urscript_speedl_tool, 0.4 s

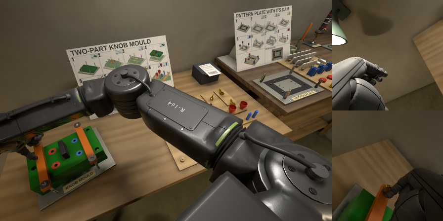R -414 436 251, 0 100 0, -55 0 84, 30, tips 12 11 105, 11 69 105, 6 37 62, -8 34 56, -18 32 50. L -531 192 39, 0 100 0, 62 0 -78, 81, tips 13 10 103, 18 -89 104, 3 -90 105, -11 -90 102, -24 -88 86. Base. Head -38 46. Camera 538, 0 72 70, 100 0 0

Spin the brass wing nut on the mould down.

speedl(in_tool([-0.029, 0.078, 0.002, 0.00, 0.00, 0.00]), a=5) # right
rq_move(167) # right
set_thumb([0.000, 0.000, 0.000]) # right
set_index([0.000, -0.003, -0.001]) # right
set_middle([0.000, 0.000, 0.000]) # right
set_ring([0.000, 0.000, 0.000]) # right
set_little([0.000, 0.000, 0.000]) # right
speedl(in_tool([-0.004, -0.001, 0.002, 0.00, 0.00, 0.00]), a=5) # left
rq_move(0) # left
set_thumb([0.000, 0.000, 0.000]) # left
set_index([0.000, 0.000, 0.000]) # left
set_middle([0.000, 0.000, 0.000]) # left
set_ring([0.000, 0.000, 0.000]) # left
set_little([0.000, 0.000, 0.000]) # left
set_base([0.000, 0.001, 0.005])
set_head([0.00, 0.00])
